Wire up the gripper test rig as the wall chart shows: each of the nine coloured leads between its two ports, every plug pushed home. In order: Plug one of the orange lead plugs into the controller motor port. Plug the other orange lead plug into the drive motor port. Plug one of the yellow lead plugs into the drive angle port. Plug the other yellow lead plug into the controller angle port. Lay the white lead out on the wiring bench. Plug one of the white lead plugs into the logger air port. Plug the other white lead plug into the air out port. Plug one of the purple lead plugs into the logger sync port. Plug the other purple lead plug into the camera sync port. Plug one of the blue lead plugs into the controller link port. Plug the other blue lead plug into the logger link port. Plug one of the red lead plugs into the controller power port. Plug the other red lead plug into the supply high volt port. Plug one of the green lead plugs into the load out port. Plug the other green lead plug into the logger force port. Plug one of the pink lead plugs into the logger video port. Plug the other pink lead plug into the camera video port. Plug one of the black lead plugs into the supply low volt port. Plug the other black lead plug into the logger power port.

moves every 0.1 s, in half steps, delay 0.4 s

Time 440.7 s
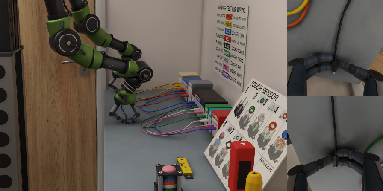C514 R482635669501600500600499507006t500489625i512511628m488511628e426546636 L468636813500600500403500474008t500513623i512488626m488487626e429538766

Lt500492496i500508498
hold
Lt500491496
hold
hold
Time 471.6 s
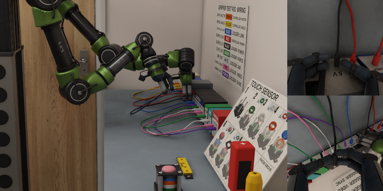C514 R529601677554579529505462592006t500488628i512511630m488510630e433593641 L552624733509599514501486599023t500521629i512482631m488479631e462571725

L498500500502502498500
hold
hold
L496498500
hold
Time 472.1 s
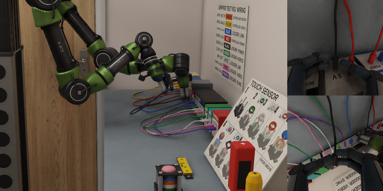C514 R529601677554579529505462592006t500488628i512511630m488510630e433593641 L551625734517596524502475597020t500519629i512482631m488482631e457575724

hold
L494498501501498506500
L492498501501496510500
L492496501501496510500
hold
hold
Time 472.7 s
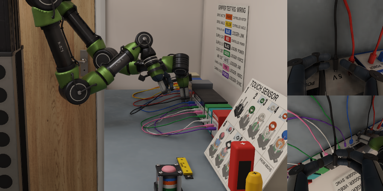C514 R529601677554579529505462592006t500488628i512511630m488510630e433593641 L551625733517596524502475597020t500519629i512482631m488482631e457575724

hold
hold
Lt500495500i500505500m500505500
hold
Li500505500m500505500
Lt500495500i500505500m500505500
